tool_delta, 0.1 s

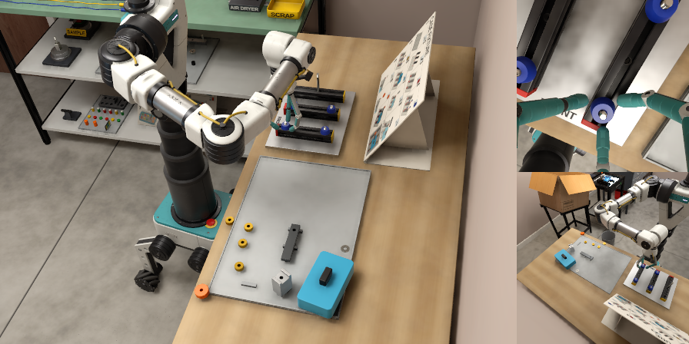R -41 1318 1448, 0 100 0, -31 0 -95, 38, tips 0 -26 200, 22 13 199, -22 13 199. Base. Camera 1375, -7 72 69, 100 9 0

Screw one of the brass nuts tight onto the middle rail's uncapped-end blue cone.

R500501486500500500501t500500500i500500500m500500500 B500500500
